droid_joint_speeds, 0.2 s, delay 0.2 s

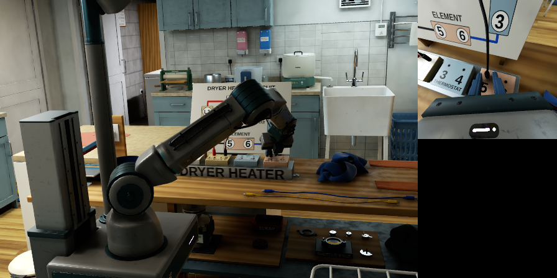R joints -22 56 55 84 -7 28 -56, 357 625 86, -25 68 -69, 94 35 0, 23. Torso joints 519. Base. Camera 518 -966 556, -24 94 -25, 97 23 -5

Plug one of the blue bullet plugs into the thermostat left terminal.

[0.05, -0.20, -0.07, 0.12, 0.04, 0.02, 0.14, 0.79, 0.000, 0.000, 0.000, 0.00]
